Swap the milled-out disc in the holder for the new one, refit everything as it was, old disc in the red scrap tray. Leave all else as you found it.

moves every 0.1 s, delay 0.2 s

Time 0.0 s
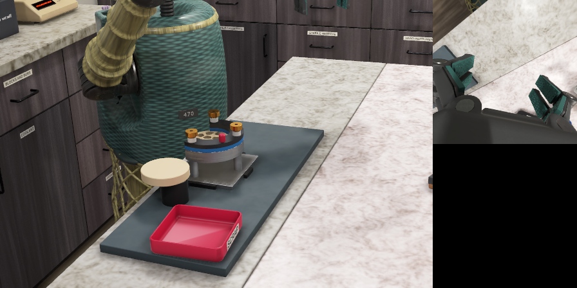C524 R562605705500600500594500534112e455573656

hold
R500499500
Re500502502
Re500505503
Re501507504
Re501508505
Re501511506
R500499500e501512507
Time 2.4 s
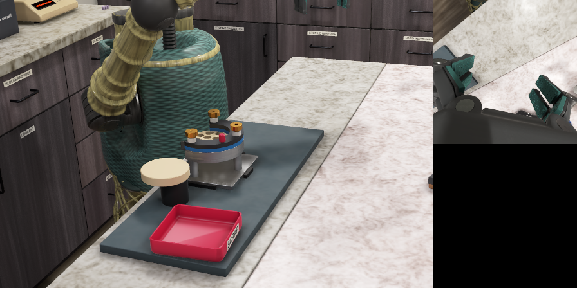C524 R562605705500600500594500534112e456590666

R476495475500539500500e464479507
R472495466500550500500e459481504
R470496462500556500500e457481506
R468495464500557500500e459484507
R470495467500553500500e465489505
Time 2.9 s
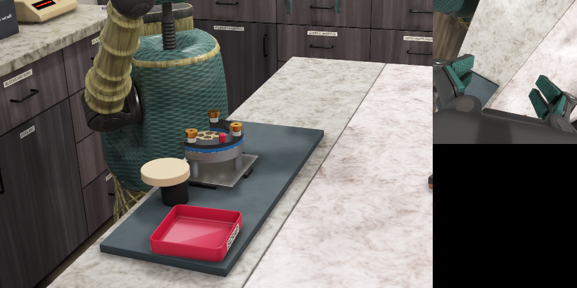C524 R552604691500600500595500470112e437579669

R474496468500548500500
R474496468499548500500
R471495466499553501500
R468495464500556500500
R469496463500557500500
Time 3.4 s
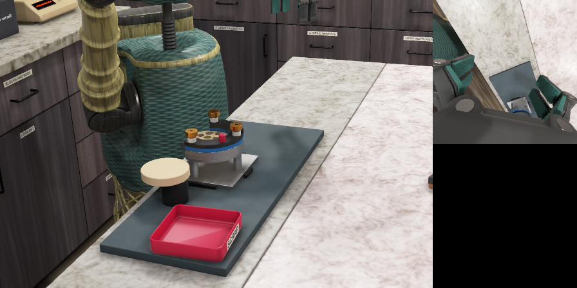C524 R539602674500600500537500407112e422574672

R469496463500557501500
R469494464499557501500e482485526
R469495464499557501500e486485527
R468495463499558501500e490487525
R469495463499557501500e494490523
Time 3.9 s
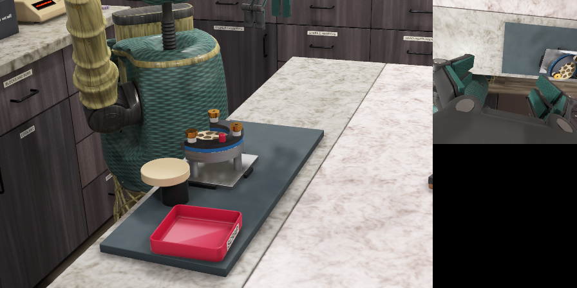C524 R521599651500600501427501432112e407565685

R469495463499557501500e498491522
R469495463499557501500e503492521
R469496463499557501500e507492519
R469495463499557501500e506495512
R470495463499557501500e503500501
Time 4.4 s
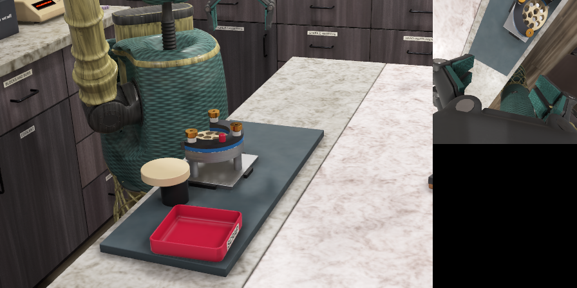C524 R504597630500600501406500534112e406560696

R470496463499556501500e500503494
R471497464500554500500e499504491
R475497471500546500500e496505488
R483498480499533501500e491507484
R491499488499519501500e489507484
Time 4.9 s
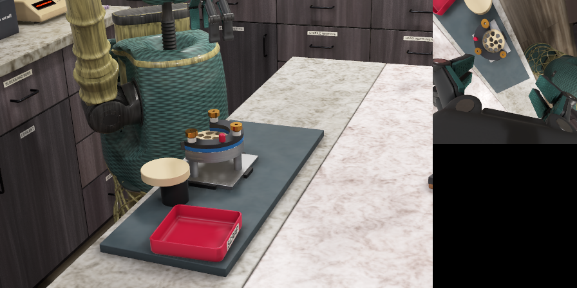C524 R488594609501600501483499599112e405561693

R496499494500508501500e491505488
R499500499500502501500e495503493
R501500501
hold
hold
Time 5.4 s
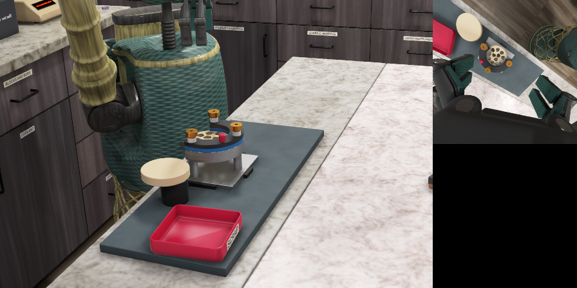C524 R485594605500600500508500600112e402563687

hold
hold
R502511502500504499500e492502497
R504524504500508499500e484505492
R506539506500512500500e478509485
R509549508500516500500e477512481
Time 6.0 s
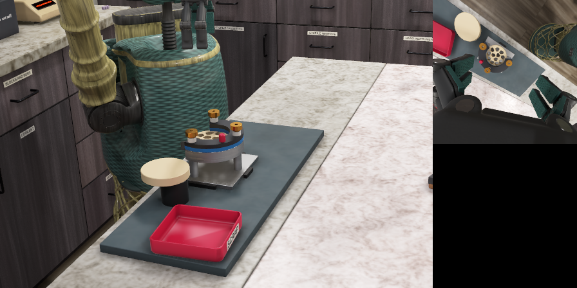C524 R485599606500600500514500599112e399565686

R511553509500518500500e485508488
R510549508500517500500
R508536507500512499500
R505523505500508499500
R501511502
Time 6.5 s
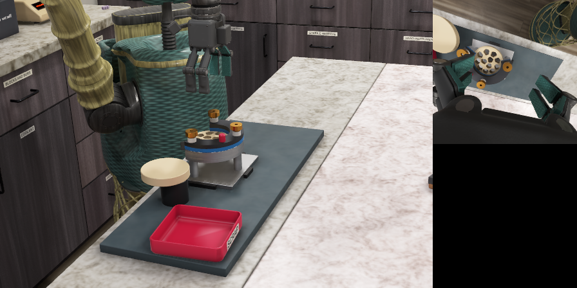C524 R490623609500600500541500591112e393567681

R501504501500501500500
hold
hold
hold
hold
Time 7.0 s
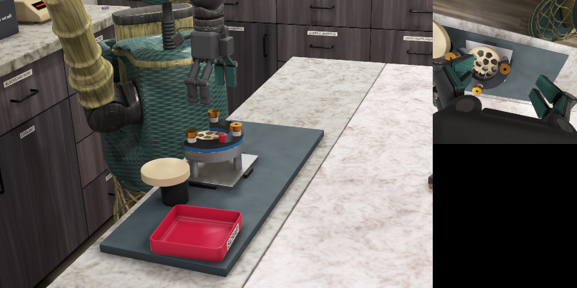C524 R491627610500600500545500589112e393567681

hold
R500506501500495500460
R499512501500491500460
R499514500500491500460
R500513500500493500460
R501511501500497500467
R500509500
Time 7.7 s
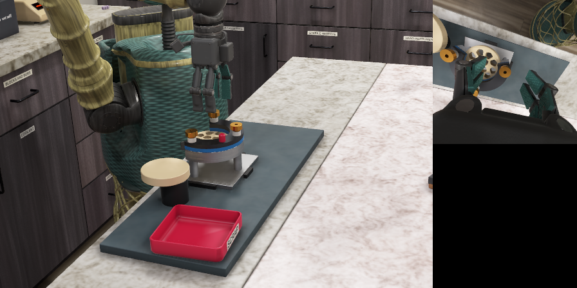C524 R490632610500600500535500594065e391569679

R500505500
hold
hold
hold
hold
R500500500500500500462
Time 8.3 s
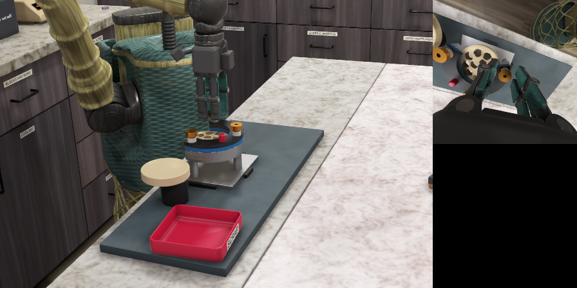C524 R490635610500600500534500594038e391569678

hold
hold
hold
R500500500500488500500
R500500500500466500500
R500500500500452500500
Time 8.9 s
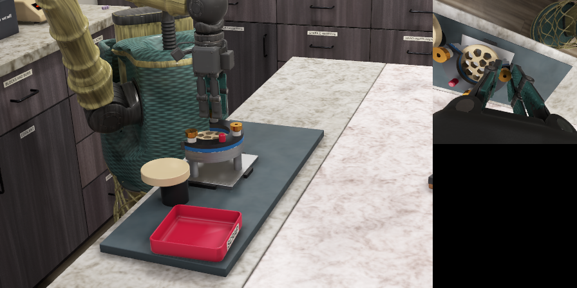C524 R490635610500600500534500594023e391569678

R500500500500448500500
R501500500500447500500
R501500500500447500500
R501500500500447500500
R500500500500447500500
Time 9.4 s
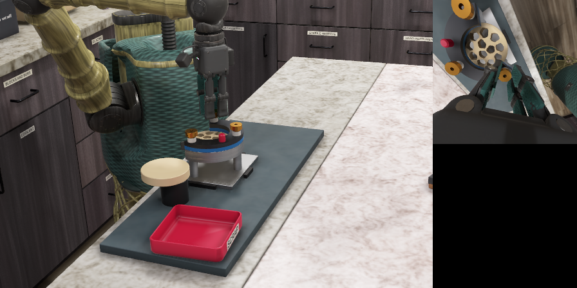C524 R490635610500600500454500589022e384578666

R500500500501448500500
R501500500501448500500
R501500500501447500500e493524478
R501500501501447500500
R500500500501447500500
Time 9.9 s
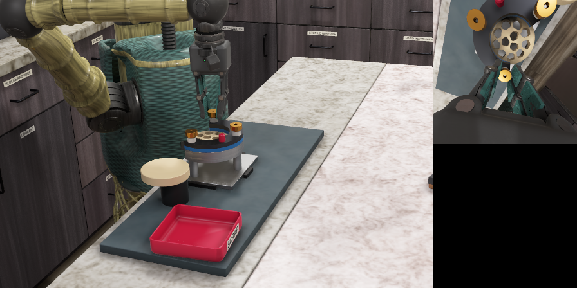C524 R490635610500600500400500499022e378592652

R500500500501448500500
R501500500500448500500
R501500501500448500500
R501500500501448500500
R501500500500447500500e500521484
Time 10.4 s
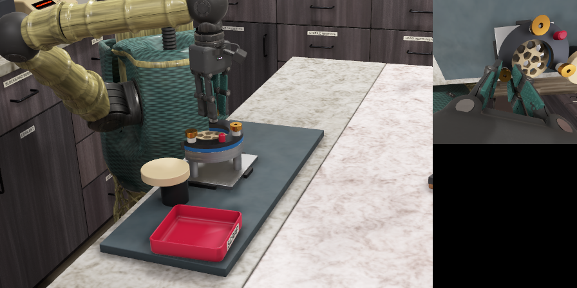C524 R490635610500600500438500421022e377601644

R501500500500447500500
R500500500501447500500
R500500500500448500500
R501500500500448500500
R501500500500448500500
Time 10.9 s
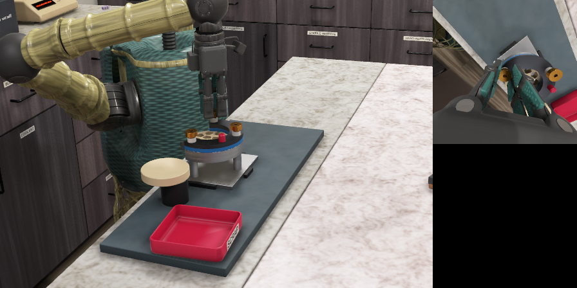C524 R490635610500600500533500405022e377611637

R501500500500447500500e504520487
R501500500500447500500
R501500500500448500500
R501500501500448500500
R501500500500447500500
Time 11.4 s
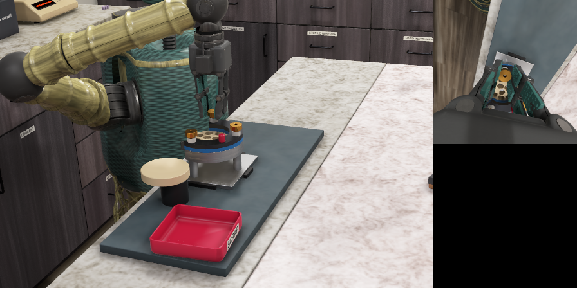C524 R490635610500600500597500475022e379620631

R501500500500447500500
R501500501500447500500e507517490
R502500501500448500500
R502500501500449500500
R501500501500459500500
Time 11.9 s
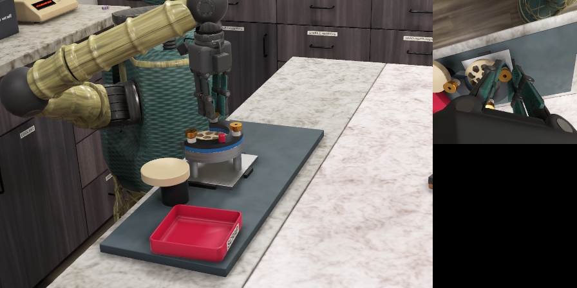C524 R490635610500600500566500575022e383630625

R501500501500479500500e501502499
hold
hold
R501500501500500500510
hold
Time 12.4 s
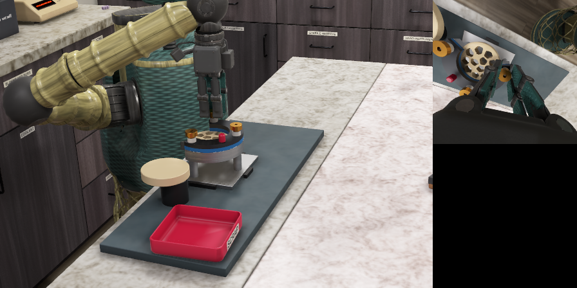C524 R490635610500600500525500597022e384632624

hold
hold
R500500499500503500500
R500500500500521500500
R501500501500541500500
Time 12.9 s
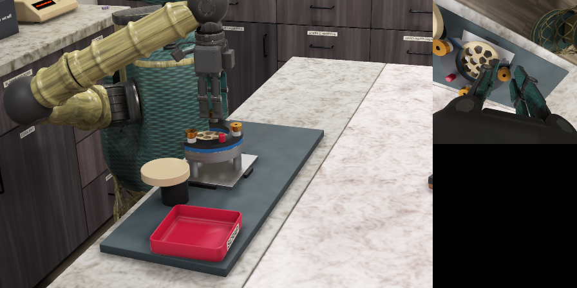C524 R490635610500600500525500597033e384632624

R500499501500551500500
R500499500500553500500
R500499500500554500500
R500500501500554500500
R501500501500553500500e496487508
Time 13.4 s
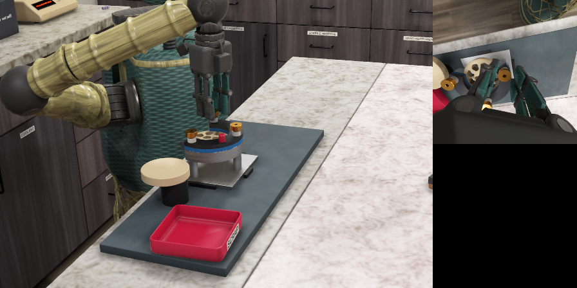C524 R490635610500600500582500557033e381626627

R501499500500553500500
R500500500500554500500
R500499501500554500500
R500499501500554500500
R500500500500553500500
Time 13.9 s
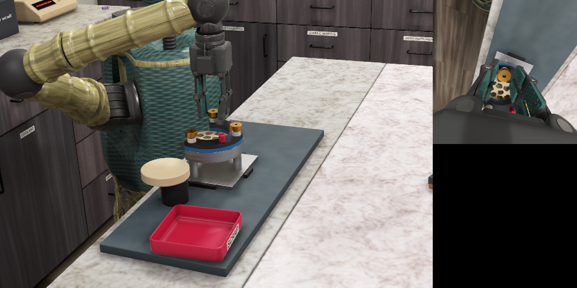C524 R490635610500600500592500460033e379617633

R500500500500553500500e498485511
R500499500500554500500
R501499500500554500500
R500499501499553500500
R500499501500553500500
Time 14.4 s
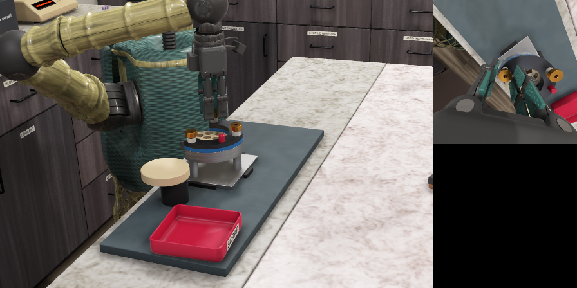C524 R490635610500600501514501401033e377608639

R500499500500554500500e501483514
R500500500500554501500
R501500500500553501500
R501499501500553500500
R500499500499554500500
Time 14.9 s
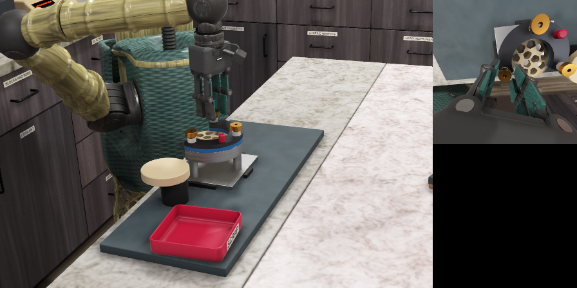C524 R490635610500600501417500444033e378595649

R499499500499554500500
R500499501500553500500
R501499501500553500500
R501500500500553500500e510480520
R500500500500554500500
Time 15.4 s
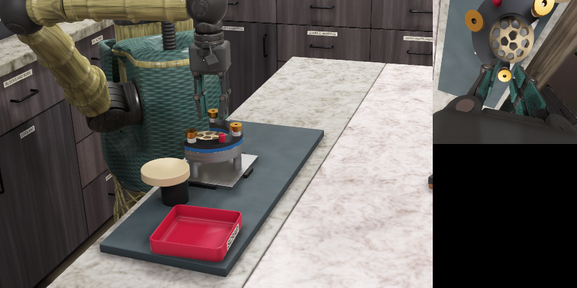C524 R490635610500600500405500532033e380586658

R500500500500554501500
R500499501500554501500
R501499501500553500500
R500499500500553500500
R500499500500551501500
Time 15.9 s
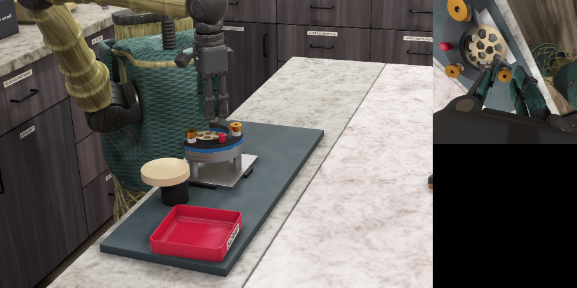C524 R490635610500600501477499597033e387574671

R501499500499533501500
R501499500499512500500
hold
hold
R501500501500499500467
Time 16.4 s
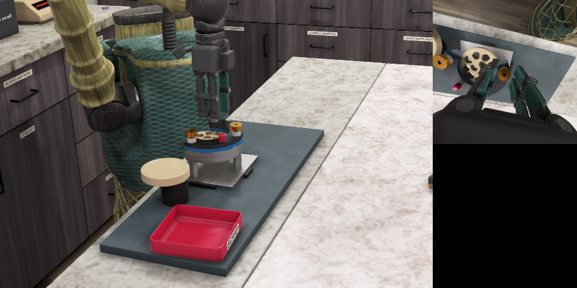C524 R490635610500600500546500589033e395566683

hold
hold
hold
R500500500500498500500
R500501500500480500500
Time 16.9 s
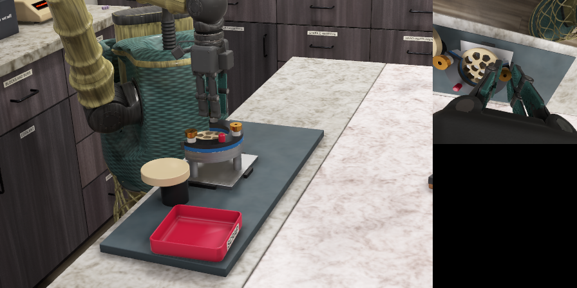C524 R490635610500600500546500589021e395566683

R500501500500458500500
R500501500500448500500e477521470
R500501500500446500500
R500501500500446500500
R500501500500446500500
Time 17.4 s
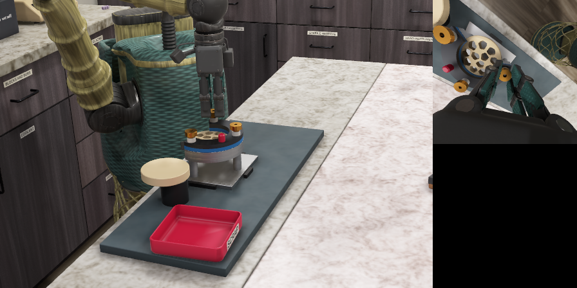C524 R490635610500600500486500599021e387574671

R500501500500446500500
R500501500500446500500
R500501500501446500500
R500501500501446500500
R500501500501446500500
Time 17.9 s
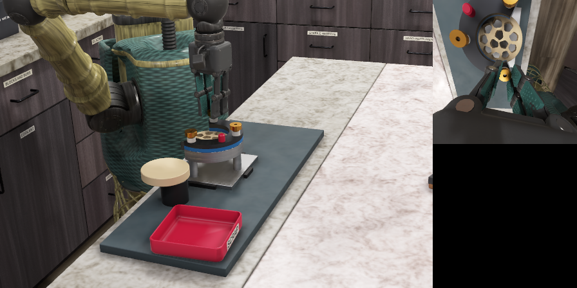C524 R490635610500600500413500550021e381583660

R500501500501445500500
R500501500501445500500e495525478
R500501500501446500500
R500501500501446500500
R501501500501446500500
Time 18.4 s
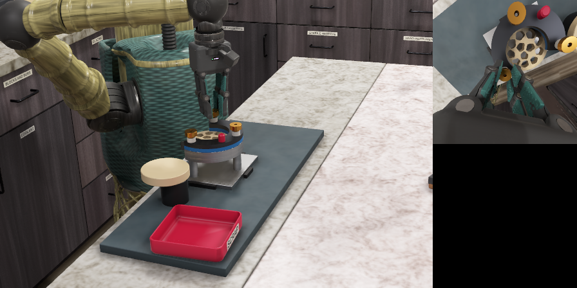C524 R490635610500600500418500443021e377598647

R501501500501446500500
R501501500501447500500
R501501500501446500500
R501501500501446500500
R501501500501447500500e502521485
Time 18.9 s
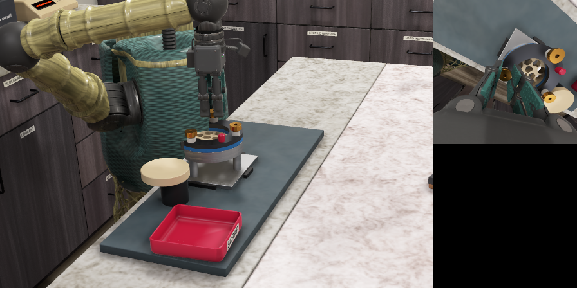C524 R490635610500600499505499400021e377608639

R501501500501446500500
R501501500501446500500
R501501500501446500500
R501501500501446500500
R501501500500446500500
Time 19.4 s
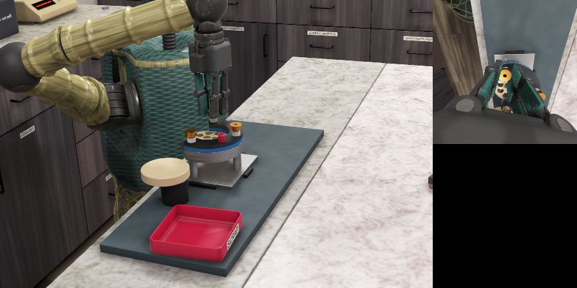C524 R490635610500600500582500443021e378616634

R501501500500445500500e506519488
R501501500500446500500
R501501500500446500500
R501501500500447500500
R501501500500448500500e507517491
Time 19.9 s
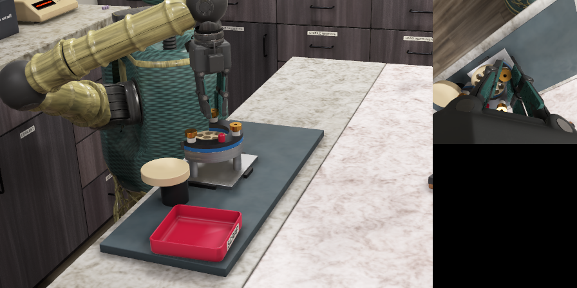C524 R490634610500600500592500540021e381625628

R501501500500450500500
R501501500500466500500
R501501500500486500500
hold
hold
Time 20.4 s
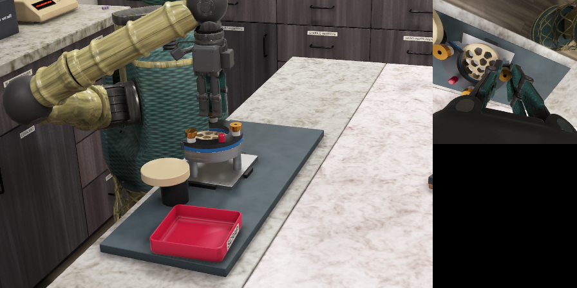C524 R490634610500600500526500597021e384632624

R501501500500501500512
hold
hold
R500500501500500500500
R500500501500501500500
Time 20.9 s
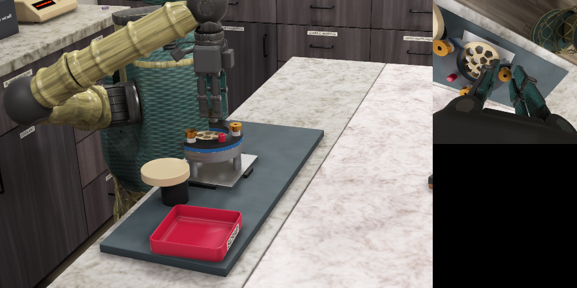C524 R490635610500600500525500597033e384632624

R500500500500518500500
R500500500500540500500
R500499501500551500500
R501499501500553500500
R501499500500553501500
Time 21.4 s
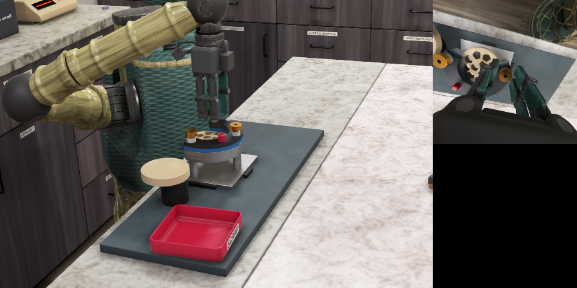C524 R490635610500600500560500580033e382628626

R500500500500554500500
R500499501500554500500
R500499501500554500500
R501500500500554500500e497485509
R500500500500554500500
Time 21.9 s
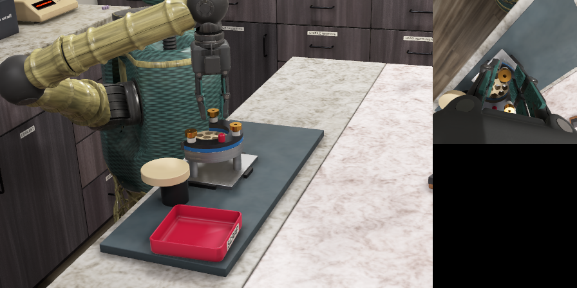C524 R490635610500600500600500491033e379618632

R500500500500553500500
R500499501500553500500
R501499501500554500500
R500499500500554501500e499484512
R500499500500553501500
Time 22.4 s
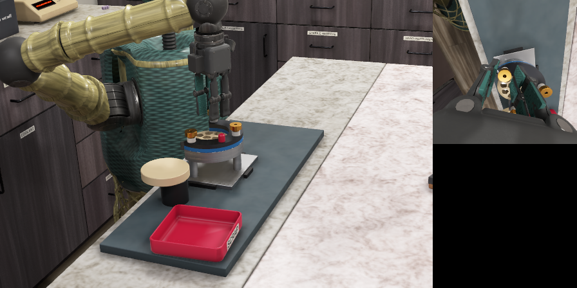C524 R490635610500600501544500410033e377609638

R500500500499554500500
R500499501499554500500
R500499501500554500500
R501500500500554500500
R501500500500553500500e503482515
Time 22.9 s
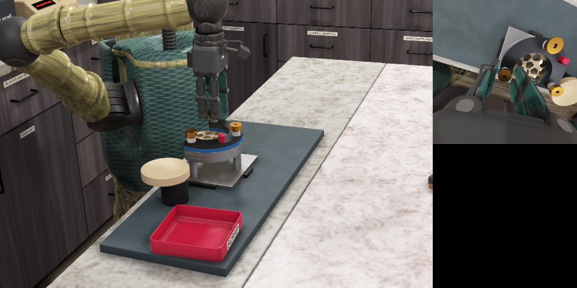C524 R490635610500600500447500415033e377599646

R500499501500553500500
R500499500500554501500
R500499500499554501500
R501499501499554500500
R500499501500554500500
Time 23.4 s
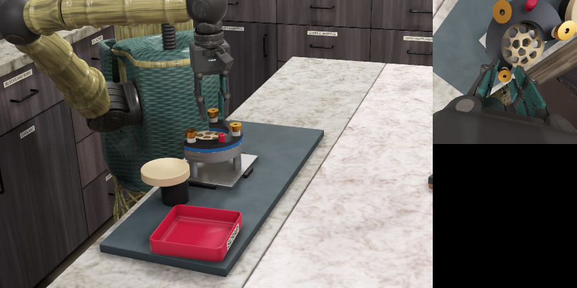C524 R490635610500600501400500490033e379590654

R500499500500554500500
R500500500500553501500
R500499501500553501500e513480523
R500499500499553500500
R500500500499553500500
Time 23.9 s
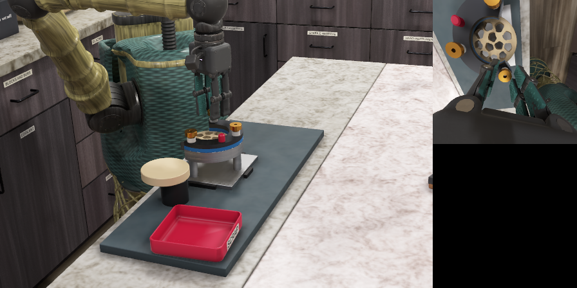C524 R490635610500600501448499586033e385576669

R501500501500553501500
R501499501500552501500
R500499500500535500500
R500499500499514500500
R499500499500503500500
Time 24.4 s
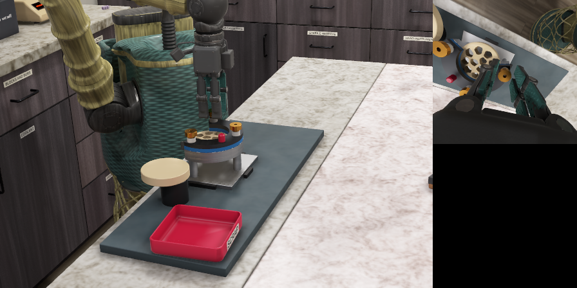C524 R490635610500600501535500594033e394567681

R500500500500500500500
hold
hold
hold
R501500501
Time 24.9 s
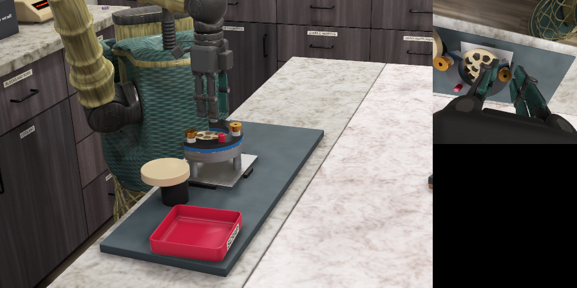C524 R490635610500600500547500588033e395566684

R501500501
hold
hold
R500500500500500500467
hold
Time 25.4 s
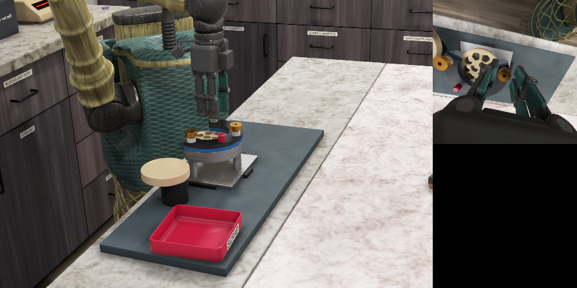C524 R490635610500600500547500588033e395566684

hold
hold
R500500500500492500500
R500500500500471500500
R500499500500453500500
